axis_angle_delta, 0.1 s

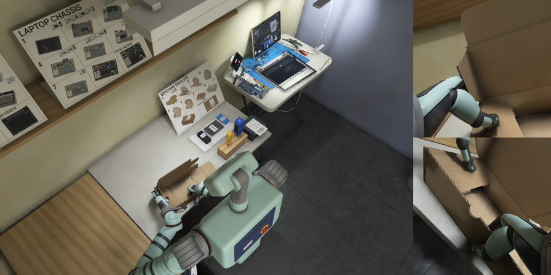R 350 -39 14, -11 0 -99, 99 5 -11, 0, tips 14 26 103, 17 35 103, 4 35 101. L 440 98 88, 57 -46 -68, -82 -28 -50, 59, tips 16 -11 105, 16 -90 104, 3 -74 106. Base. Camera -245 435 1597, 43 -40 -81, -68 -74 1

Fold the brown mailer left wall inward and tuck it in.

right position: -0.1 0.0 -1.1; rotation: -0.39 0.92 0.05 0.5; thumb: 0.4 3.5 -1.9; index: -0.3 -2.1 -1.4; middle: 0.0 -0.6 -0.4
left position: -1.5 -0.3 -0.6; rotation: 0.65 0.76 -0.08 6.0; gripper: 5.0; thumb: -0.3 -0.6 -0.1; index: 0.2 0.6 0.2; middle: 0.0 0.3 -0.1
base: 0.0 0.0 0.0
